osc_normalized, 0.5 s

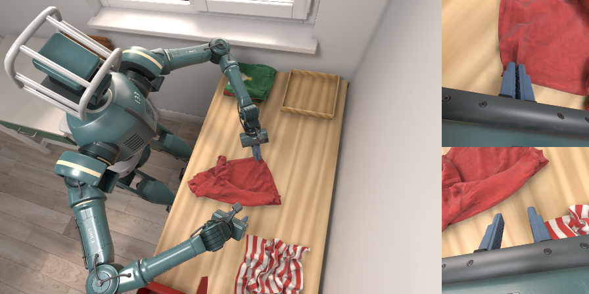R 515 -176 123, 16 49 -86, 98 -20 8, 39. L 510 104 18, 26 -51 -82, -89 -45 -1, 4. Base. Camera 627 -311 1045, -25 37 -89, 94 29 -14

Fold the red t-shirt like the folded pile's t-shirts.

[0.055, 0.109, -0.013, 0.031, -0.008, 0.028, 0.29, 0.041, 0.043, 0.025, 0.001, 0.003, -0.052, 0.95, 0.000, 0.000, 0.000]
